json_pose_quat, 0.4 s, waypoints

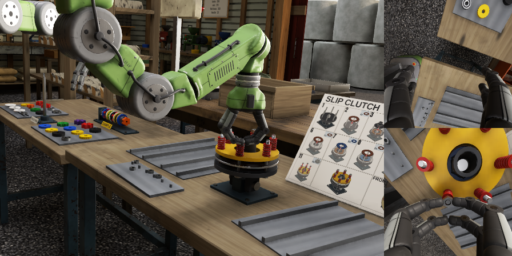R 472 -358 979, 0 0 -100, 64 -77 0, 13, tips 18 -14 130, 18 15 131, -18 8 129, -18 -7 129. L 645 348 1035, 0 0 -100, 100 -3 0, 126, tips 19 74 147, 18 -74 147, -18 -74 146, -18 74 147. Base. Camera -482 -799 1250, 83 52 -22, 54 -84 6
{"right": {"position": [0.472, -0.358, 0.979], "rotation": [0.001, 0.941, 0.338, -0.001], "gripper": 0.013, "thumb": [0.018, -0.014, 0.130], "index": [0.018, 0.015, 0.131], "middle": [-0.018, 0.008, 0.129], "ring": [-0.018, -0.007, 0.129]}, "left": {"position": [0.645, 0.348, 1.035], "rotation": [0.000, -0.717, -0.697, 0.001], "gripper": 0.126, "thumb": [0.019, 0.074, 0.147], "index": [0.018, -0.074, 0.147], "middle": [-0.018, -0.074, 0.146], "ring": [-0.018, 0.074, 0.147]}, "base": [0.000, 0.000, 0.000]}

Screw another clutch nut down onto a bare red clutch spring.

{"right": {"position": [0.470, -0.357, 0.979], "rotation": [0.001, 0.949, 0.314, -0.001], "gripper": 0.000, "thumb": [0.018, -0.011, 0.129], "index": [0.015, 0.008, 0.128], "middle": [-0.018, 0.007, 0.128]}, "left": {"thumb": [0.018, 0.073, 0.148], "index": [0.018, -0.073, 0.147], "middle": [-0.018, -0.075, 0.146], "ring": [-0.018, 0.075, 0.146]}}
